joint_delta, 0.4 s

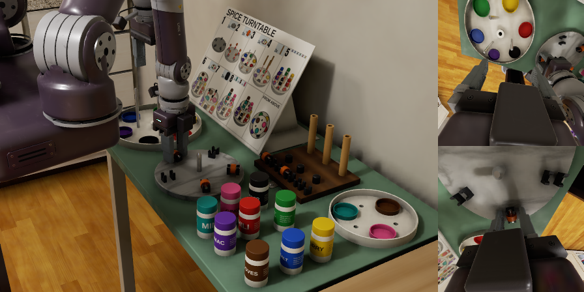R joints -31 48 29 96 14 6 98, 359 -1 33, 0 3 -100, -98 -18 -1, 35. L joints -8 20 21 114 0 25 8, 388 144 202, 0 0 -100, 0 -100 0, 94. Torso joints 789. Base. Camera -275 -1000 704, 53 69 -48, 79 -61 0

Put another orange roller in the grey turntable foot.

R501481490522485507514500 B500500500
